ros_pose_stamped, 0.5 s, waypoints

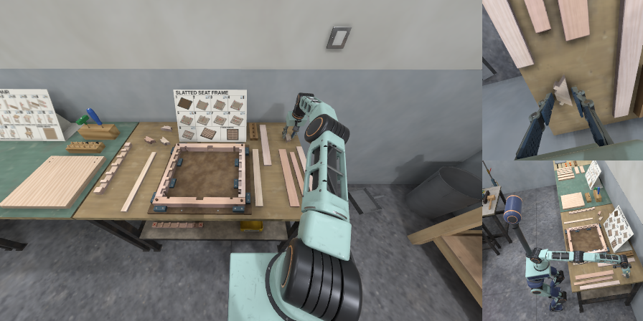R 782 -164 35, 26 0 -97, -1 100 0, 45. Base. Head 0 49. Camera -2 135 688, 66 0 -75, 0 -100 0
pose: {position: {x: 0.7815, y: -0.1640, z: 0.0353}, orientation: {x: -0.005, y: 0.991, z: 0.000, w: 0.132}}
gripper: {position: 0.0445}
base: {forward: 0.0000, left: 0.0000, turn_left: 0.000}
head: {pan: -0.001, tilt: 0.851}

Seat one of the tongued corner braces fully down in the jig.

pose: {position: {x: 0.7813, y: -0.1642, z: 0.0355}, orientation: {x: -0.005, y: 0.991, z: 0.000, w: 0.132}}
gripper: {position: 0.0192}
base: {forward: 0.0000, left: -0.0007, turn_left: 0.000}
head: {pan: -0.001, tilt: 0.849}
